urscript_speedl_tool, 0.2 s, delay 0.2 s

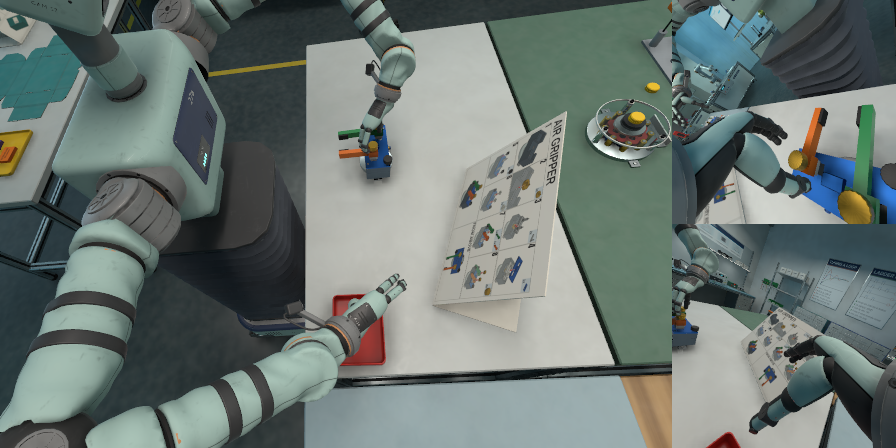R -1 629 177, 12 85 51, 87 -34 36, 81, tips 13 -10 103, 18 89 104, 3 90 105. L 14 708 613, 0 100 0, 57 0 82, 59, tips 13 -3 104, 18 -75 105, 4 -76 105. Base. Camera 1714, -10 88 46, 99 12 0

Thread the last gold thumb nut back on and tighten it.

speedl(in_tool([0.002, 0.000, 0.000, 0.00, 0.00, 0.00]), a=5) # right
rq_move(0) # right
set_thumb([0.000, 0.000, 0.000]) # right
set_index([0.000, 0.000, 0.000]) # right
set_middle([0.000, 0.000, 0.000]) # right
speedl(in_tool([0.151, 0.069, -0.132, 0.01, -0.01, -1.07]), a=5) # left
rq_move(66) # left
set_thumb([0.000, 0.000, 0.000]) # left
set_index([0.000, 0.000, 0.000]) # left
set_middle([0.000, 0.000, 0.000]) # left
set_base([0.000, 0.000, 0.00])
